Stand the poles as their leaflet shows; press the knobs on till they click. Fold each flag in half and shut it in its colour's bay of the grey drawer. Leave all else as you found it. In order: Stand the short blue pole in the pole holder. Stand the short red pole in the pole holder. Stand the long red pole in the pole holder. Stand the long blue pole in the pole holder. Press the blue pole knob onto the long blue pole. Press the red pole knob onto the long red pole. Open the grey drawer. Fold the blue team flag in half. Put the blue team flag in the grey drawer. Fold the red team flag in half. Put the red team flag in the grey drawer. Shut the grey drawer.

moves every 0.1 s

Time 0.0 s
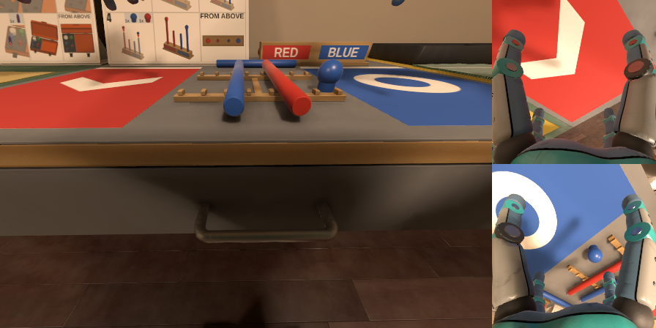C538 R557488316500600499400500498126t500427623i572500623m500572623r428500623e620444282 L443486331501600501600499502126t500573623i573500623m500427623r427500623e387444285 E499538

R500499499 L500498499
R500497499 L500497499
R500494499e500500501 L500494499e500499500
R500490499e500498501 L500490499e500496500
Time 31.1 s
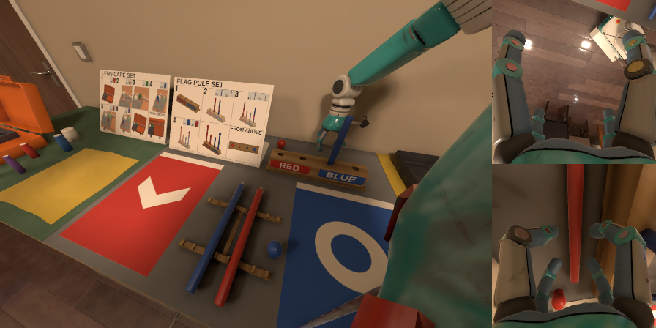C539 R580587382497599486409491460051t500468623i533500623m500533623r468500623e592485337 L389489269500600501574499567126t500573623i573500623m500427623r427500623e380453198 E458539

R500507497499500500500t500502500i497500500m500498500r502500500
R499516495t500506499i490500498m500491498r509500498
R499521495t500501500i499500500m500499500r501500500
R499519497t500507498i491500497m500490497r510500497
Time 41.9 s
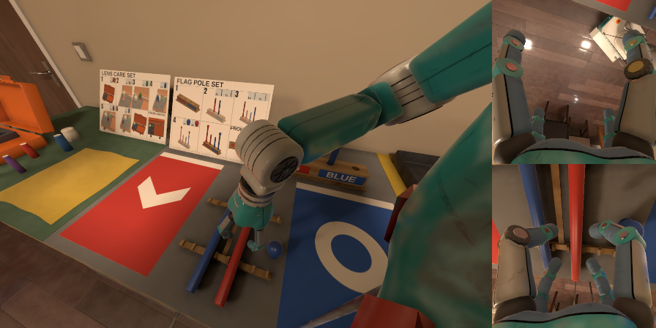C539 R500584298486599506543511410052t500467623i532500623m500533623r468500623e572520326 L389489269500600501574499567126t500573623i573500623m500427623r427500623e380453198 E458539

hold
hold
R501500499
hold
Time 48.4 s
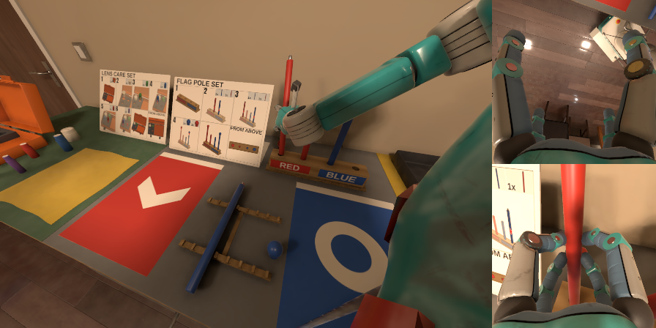C539 R534557382506532594569567473025t500481622i519500623m500519622r481500622e592500332 L389489269500600501574499567126t500573623i573500623m500427623r427500623e380453198 E458539

R501504505i477499487r522499488
R501503505i477499487m501479489r522499488
R500501503501500500500i477499487m501479489r522499488
R500500494508500500500i477499487m501479489r522499488
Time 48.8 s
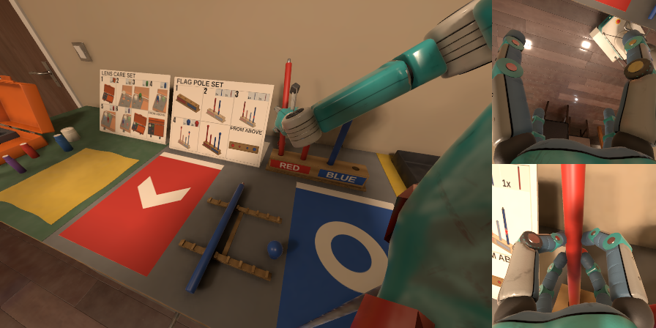C539 R535559384506531595570567474025t500481622i519500623m500519622r481500622e591501332 L389489269500600501574499567126t500573623i573500623m500427623r427500623e380453198 E458539

R500499485515500500500i477499487m501479489r522499488
R500500479518500499500i477498487m501479489r522498488
R499501479517500499500i477498487m501479489r522498488
R499504481515500499500i477498487m501479489r522498488
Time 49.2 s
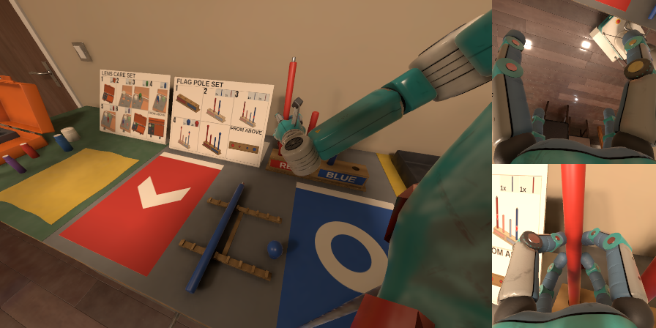C539 R534559376506507600570570491025t500481622i519500623m500519622r481500622e588509329 L389489269500600501574499567126t500573623i573500623m500427623r427500623e380453199 E458539

R500506485512500499500i477498487m501479489r522498488
R500511491507500500500i477498487m501479489r522498488
R500517496503500500500i477498487m501479489r522498488
R500518499i477498487m501479489r522498488
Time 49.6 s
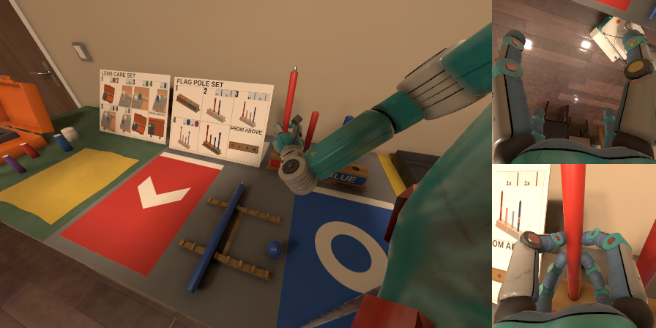C539 R534564373506498600571571497025t500481622i519500623m500519622r481500622e585516326 L389489269500600501574499567126t500573623i573500623m500427623r427500623e380453199 E458539

R501515500i477498487m501479489r522498488
R501510500i477498487m501479489r522498488
R500506499i477498487m501479489r522498488
Ri477498487m501479489r522498488
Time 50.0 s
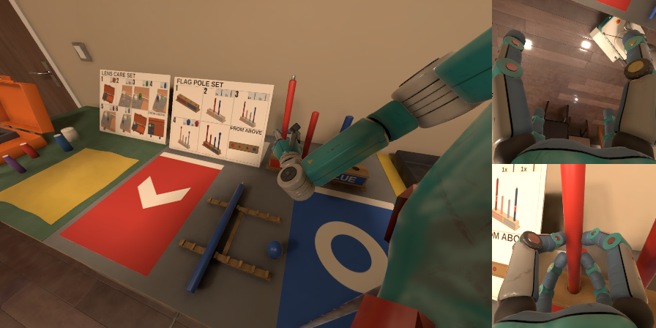C539 R534569373506498600571571498025t500481622i519500623m500519622r481500622e583520324 L389489269500600501574499567126t500573623i573500623m500427623r427500623e380453199 E458539

Ri477498487m501479489r522498488
Ri477498487m501479489r522498488
Ri477498487m501479489r522498488
Rt500512494i482498490m501484492r517498491
Rt500504499i493499498m500494498r506499498
Rt500499500i501500500m500501500r499500500
Rt500498500i502500500m500502500r498500500
Rt500497500i503500500m500503500r497500500
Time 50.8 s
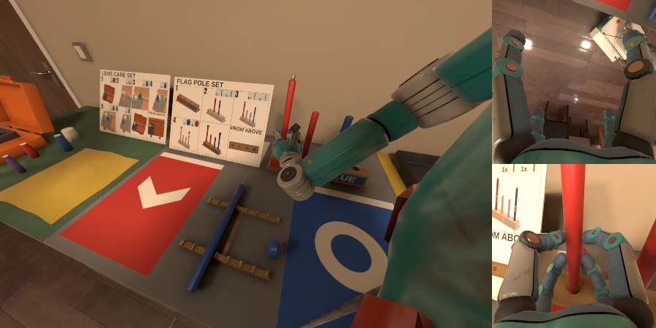C539 R534569373506498600571571498029t500478623i521500624m500521623r479500623e583520324 L389489269500600501574499567126t500573623i573500623m500427623r427500623e380453199 E458539

hold
Rm500502500r498500500
Rm500502500
Rm500501500
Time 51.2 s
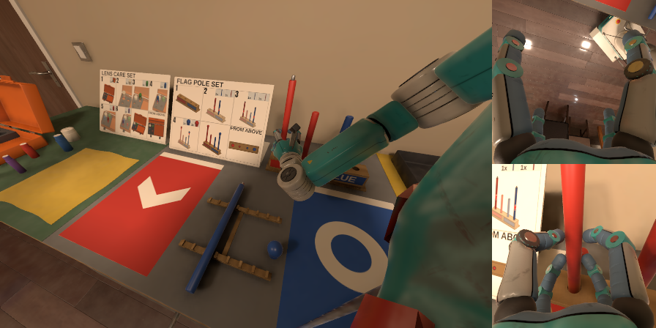C539 R534569373506498600571570497033t500476623i523500624m500523623r477500623e583520324 L389489269500600501574499567126t500573623i573500623m500427623r427500623e380453199 E458539

hold
R501499497t500497500i504500500m500502500r497500500
R500499480t500492500i510500500m500508500r491500500
R497500462498500500500m500508500e505511488
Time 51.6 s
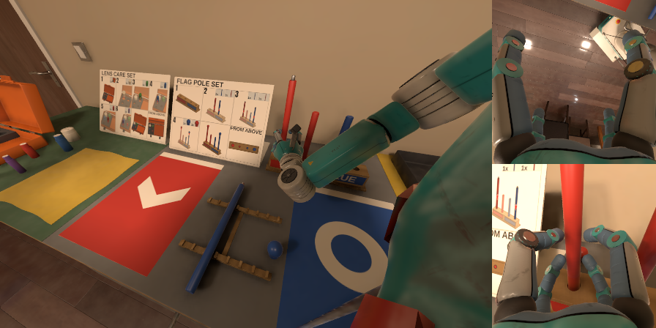C539 R534569369505498600571571498038t500474623i526500624m500525623r474500623e583520323 L389489269500600501574499567126t500573623i573500623m500427623r427500623e380453198 E458539

R488500452487497502500t500494499m500507500e511510486
R478500452476495504500t500497500
R471502455470495506500
R466506457468496508500
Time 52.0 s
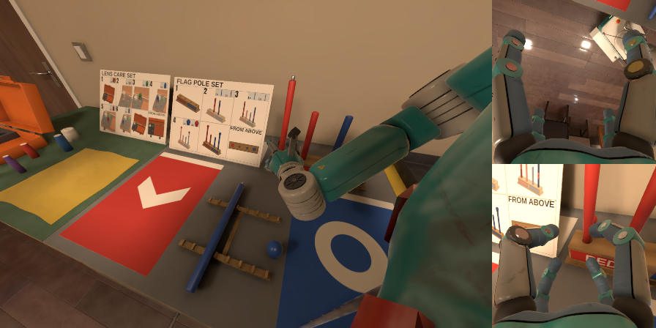C539 R525571349500528596568571479051t500468623i533500624m500532623r468500623e586523319 L389489269500600501574499567126t500573623i573500623m500427623r427500623e380453199 E458539

R464508456467500508500
R464509455467503508500
R463509455467505508500
R464508457467506507500
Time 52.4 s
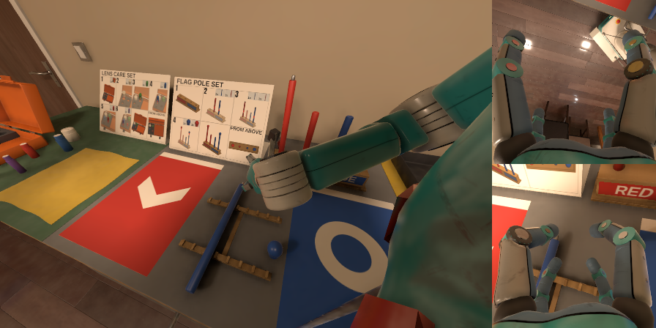C539 R509577330496570571558560444051t500467623i533500624m500532623r468500623e579529316 L389489269500600501574499567126t500573623i573500623m500427623r427500623e380453199 E458539

R465506459466505506500e474511494
R467504461466505506500
R470502464468504506500
R473503466470504506500
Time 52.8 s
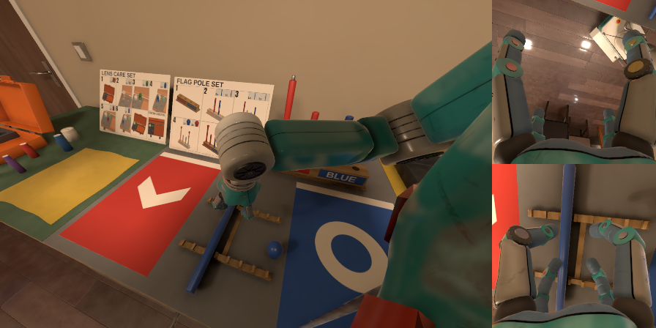C539 R496579314493593536549534420051t500467623i533500624m500532623r468500623e569534312 L389489269500600501574499567126t500573623i573500623m500427623r427500623e381453198 E458539

R477508472477503506500
R482513478484502505500
R490510487492501503500
hold
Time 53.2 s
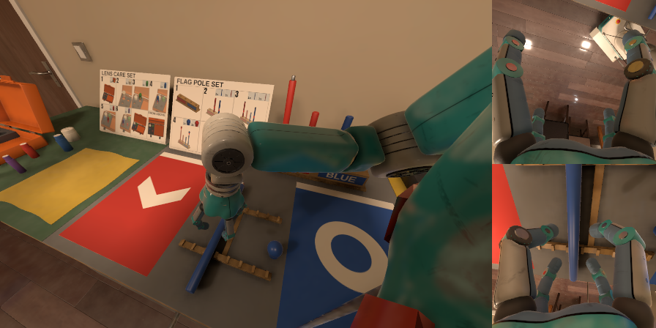C539 R486584302486599506543511411051t500467623i533500624m500532623r468500623e565537308 L389489269500600501574499567126t500573623i573500623m500427623r427500623e380453198 E458539

R500499499500500500500
hold
hold
R499511500i498500499
